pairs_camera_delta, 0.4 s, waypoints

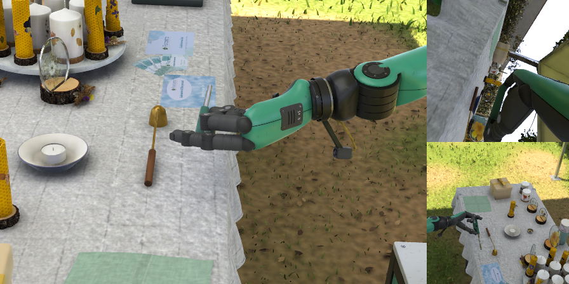R -20 -26 1079, -89 -4 46, -44 31 -84, 70, tips 22 -7 153, 22 114 155, 9 54 87. Camera 592, 5 -87 -49

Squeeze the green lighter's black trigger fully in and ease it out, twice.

position x=+0 y=+0 z=+0 grip=-23 thumb thumb_x=+1 thumb_y=+44 thumb_z=-1 index index_x=+2 index_y=-38 index_z=-3 middle middle_x=+0 middle_y=+0 middle_z=-7
